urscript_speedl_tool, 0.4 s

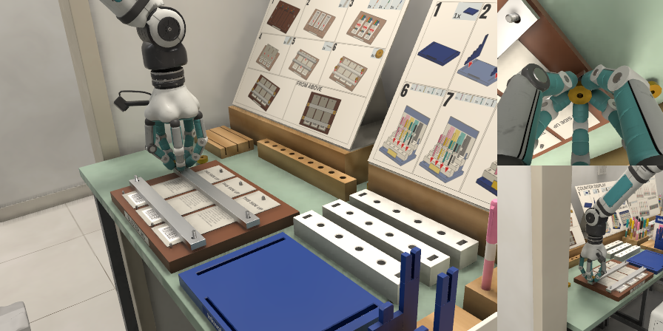R -165 344 866, -1 100 0, 87 1 49, 19, tips 0 -18 146, 16 -6 146, 10 14 146, -10 14 146, -16 -5 146. Base. Camera 392, -3 39 92, 100 9 0

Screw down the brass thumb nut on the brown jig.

speedl(in_tool([-0.001, 0.000, 0.000, -0.01, 0.01, 1.95]), a=5)
rq_move(248)
set_thumb([0.000, 0.000, 0.000])
set_index([0.002, 0.003, 0.001])
set_middle([0.000, 0.000, 0.000])
set_ring([-0.004, -0.002, 0.000])
set_little([0.002, -0.002, 0.001])
set_base([0.000, 0.000, 0.000])
